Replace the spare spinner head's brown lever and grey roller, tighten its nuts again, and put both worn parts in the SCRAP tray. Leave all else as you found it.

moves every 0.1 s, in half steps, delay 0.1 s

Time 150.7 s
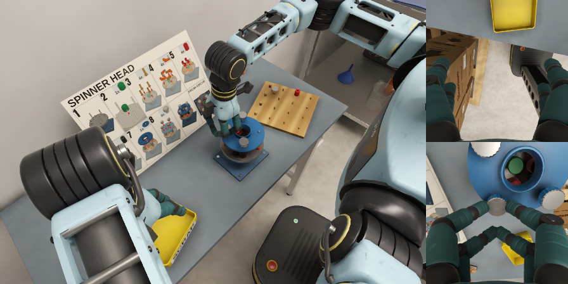C555 R498642359495600494576500435016t518484629i519517631m481504626r481495626e562586409 L467604278500600500558500582111t519566631i519434631m481434631r481566631e510567218

R527498493500334502500e498514500
R526498500500342502500e498514500
R521498503500382500500e498506498
R513498502500432500500e500504500
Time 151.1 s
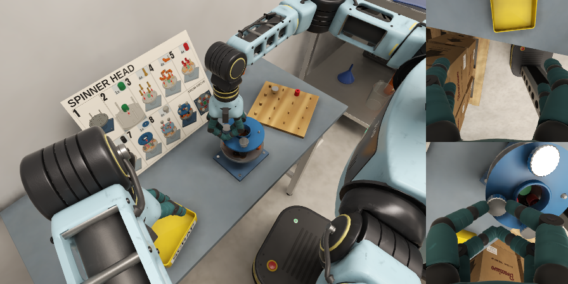C555 R502642358501600492599500512016t518484630i519516631m481504626r481495626e562588410 L467604278500600500558500582111t519566631i519434631m481434631r481566631e510567218

hold
R504498501
Rt500541470i500447442
hold
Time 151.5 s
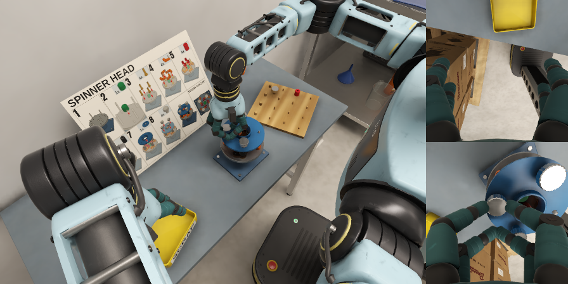C555 R502642358502600492597500524016t518484629i519516631m481504626r481495626e561588410 L467604278500600500558500582111t519566631i519434631m481434631r481566631e510567218

Rt500533479i500453460m500466468r500534468
Rt500513495i500480491m500486492r500514492
R502498502500510502500t500499500i500501500m500501500r500499500
R497496507500552502500t500497500i500503500m500503500r500497500
R490494512500600502500t500496500i500504500m500504500r500497500
R488494514500638500500r500498500e507484505
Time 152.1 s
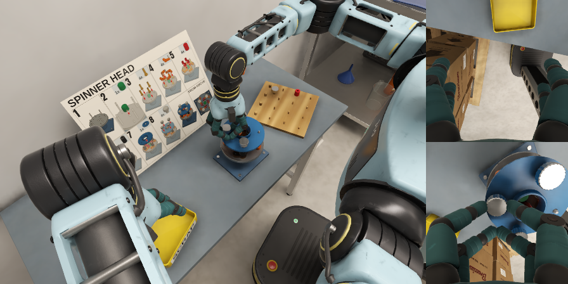C555 R502642358501600492599500512022t518480630i519519631m481507627r481492627e562588410 L467604278500600500558500582111t519566631i519434631m481434631r481566631e510567218

R488496514500656500500
R490496514500664500500t500501500m500508502r500492502
R492498512500666500500t500500501i500501500m500511503r500490503e504480499
R494498513500668500500t500499501m500511504r500489503e502482498
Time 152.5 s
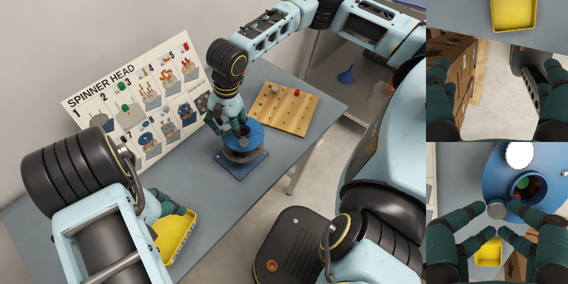C555 R499641360495600494577500436026t518479630i519521631m481511627r481488628e563585411 L467604278500600500558500582111t519566631i519434631m481434631r481566631e510567218

R498498514500668500500m500509503r500492502e499478494
R500498514500668500500i500501500e499480492
R504498513500666502500r500497501e496480490
R506498513500666502500e496480489
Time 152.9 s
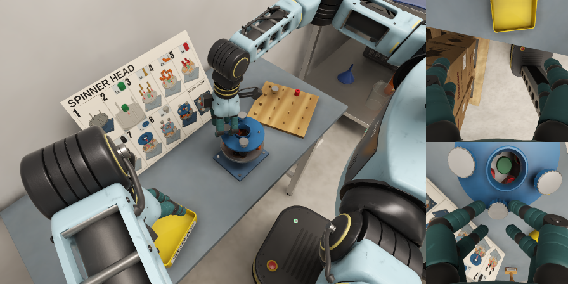C555 R498641363492600501497500400028t518478631i519522631m481521631r481479630e563582410 L467604278500600500558500582111t519566631i519434631m481434631r481566631e510567218

R508498513500666502500e494482487
R512500510500668500500m500501500e493482485
R514500508500668500500e494488487
R516498507500668500500e494486487
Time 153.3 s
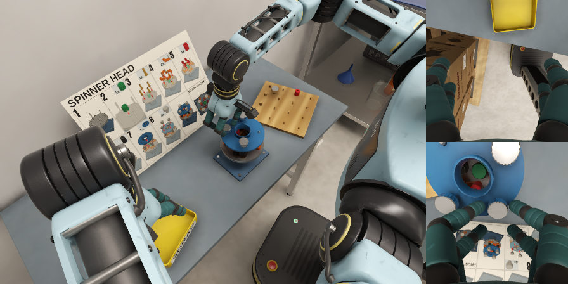C555 R499641364495600507421501439028t518478631i519523631m481522631r481478631e562579408 L467604278500600500558500582111t519566631i519434631m481434631r481566631e510567218

R517498503500666500500e496488489
R516498501500666502500e496486489
R516500497500666502500e496488490
R515498495500668500500e499488492
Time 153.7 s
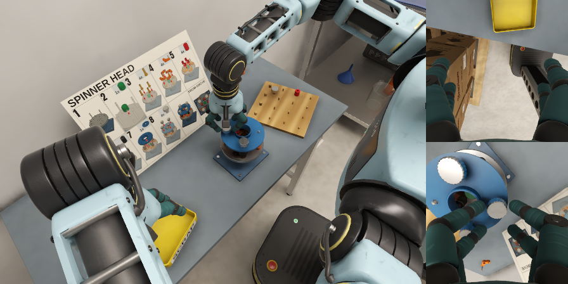C555 R502641365502600508403500524028t518478631i519523631m481522631r481478631e561576406 L467604278500600500558500582111t519566631i519434631m481434631r481566631e510567218

R515500491500668500500e501486494
R516500489500668500500e504488497
R518502487500666500500e506486501
R518502485500666500500e506484501
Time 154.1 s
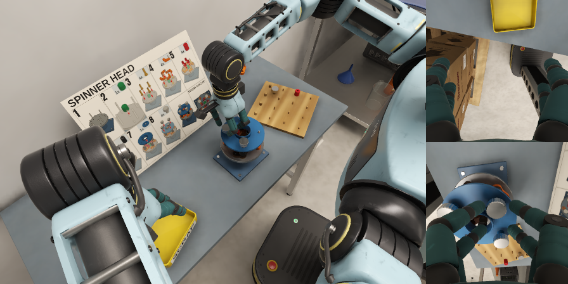C555 R504641363508600503458500591028t518478631i519523631m481522631r481478631e562574406 L467604278500600500558500582111t519566631i519434631m481434631r481566631e510567218

R513504483500658500500e506482499
R508502486500618500500
hold
hold
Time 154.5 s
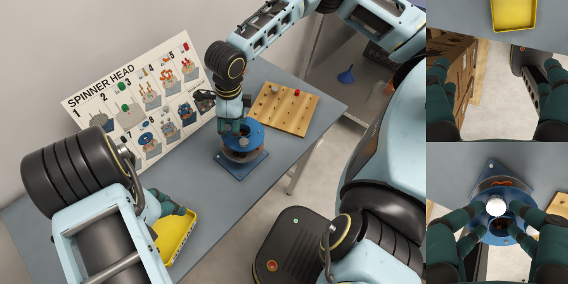C555 R505642361508600497534500594028t518478631i519523631m481522631r481478631e563572406 L467604278500600500558500582111t519566631i519434631m481434631r481566631e510567218

hold
hold
hold
R504498499t500505500i500495500m500496500r500505500
R504498499500498500500
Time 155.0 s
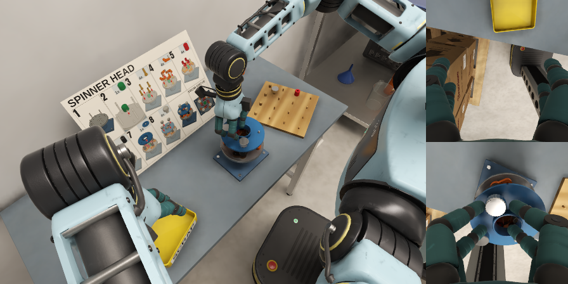C555 R505642361508600497540500591027t518479631i519522631m481522631r481478631e563572406 L467604278500600500558500582111t519566631i519434631m481434631r481566631e510567218

Rm500496500
R502498502500488500500t500499500i500495500m500496500r500504500
R506498509500448500500t500508497i500488496m500489496r500511496
R505498515500400500500t500526487i500463479m500465480r500536479
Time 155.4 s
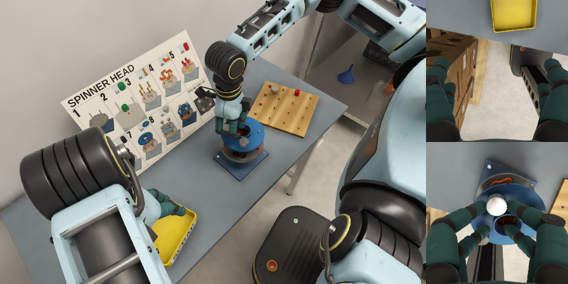C555 R505642361508600497534500594021t518480631i519518631m481516630r481485631e563572406 L467604278500600500558500582111t519566631i519434631m481434631r481566631e510567218

R504498522500362500500t501540473i500450454m500452456r500548455e497520507
R500498524500344500500t501542468i500448445m500457454r500542453e497516505
R494498523500336502500t500540471i500449449m500461460r500538459e499512504
R490498522500334500500t499539472i500450450m500462461r500538461e499514504
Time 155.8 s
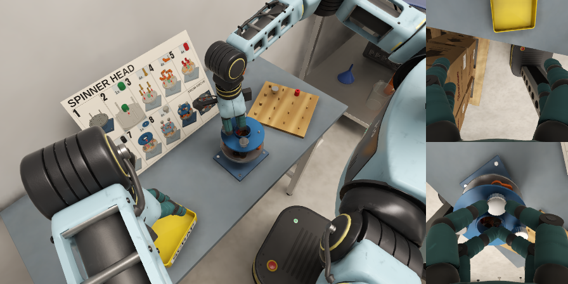C555 R505642364508600504459500591016t520483629i519516630m481505626r481496626e562575407 L467604278500600500558500582111t519566631i519434631m481434631r481566631e510567218

R485498519500334500500t499539473i500450451m500462462r500537462e499516504
R482498513500334500500e496516503
R479498510500334500500t500538474m500462463e499516504
R478498504500334500500i500450452r500537463e496516503
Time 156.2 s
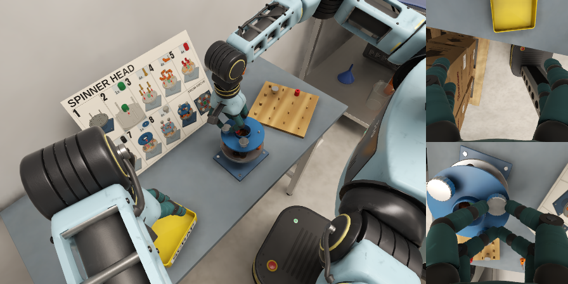C555 R502642367502600508403500526016t519484630i519516630m481505626r481496626e562577408 L467604278500600500558500582111t519566631i519434631m481434631r481566631e510567218

R477498498500332500500e496516503
R481498493500332500500e496516503
R482498487500332500500e496518503
R485498484500334500500e496516501
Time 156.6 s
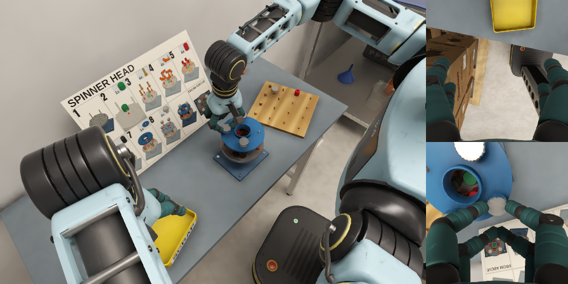C555 R498642366495600507420500441016t519484630i519516631m481505626r481496626e562579408 L467604278500600500558500582111t519566631i519434631m481434631r481566631e510567218

R491498481500334500500
R496498478500334500500
R500498478500334500500
R506498477500332500500e496518501
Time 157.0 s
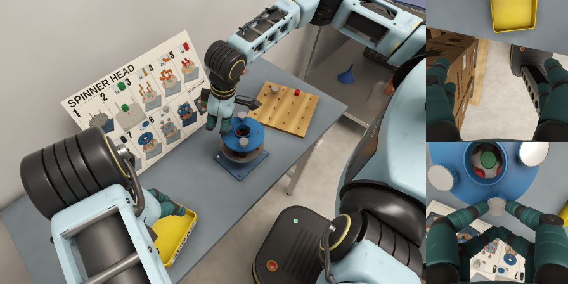C555 R496642362492600500495500400016t519484630i519516631m481505626r481496626e562583409 L467604278500600500558500582111t519566631i519434631m481434631r481566631e510567218

R512498478500332502500e498516502
R517498481500332502500e498512500
R522498484500334502500
R524498488502334500500
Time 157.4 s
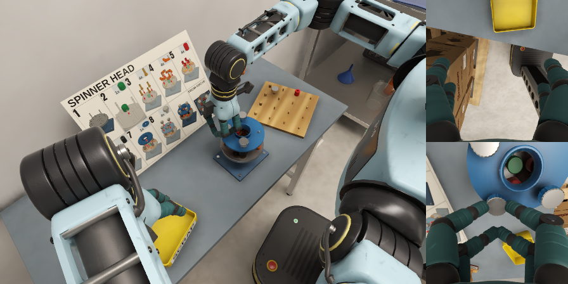C555 R498642359495600494575500434016t518484630i519516631m481505626r481496626e562585410 L467604278500600500558500582111t519566631i519434631m481434631r481566631e510567218

R527498493500334502500e496514499
R526498498500340500500
R520498501500382500500t500537475m500463464
R513498502500430500500
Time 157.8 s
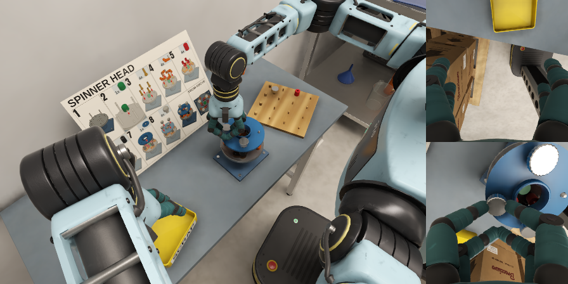C555 R502642358501600492599500511017t518483630i519516630m481505626r481496626e561588410 L467604278500600500558500582111t519566631i519434631m481434631r481566631e510567218

hold
R504498501
hold
R502498502500500502500
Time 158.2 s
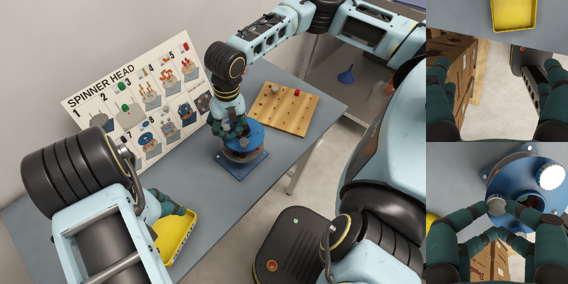C555 R502642358502600492597500524017t518483630i519516630m481505626r481496626e561588410 L467604278500600500558500582111t519566631i519434631m481434631r481566631e510567218

hold
Rt500530483i501457467m500469475r500531474
Rt500511496i500482492m500488493r500512493
R502498502500510500500t500499500i500501500m500501500r500499500
R497496505500552500500t500497500i500503500m500503500r500497500
R490494510500600500500t500497500i500503500m500503500r500497500e505488503
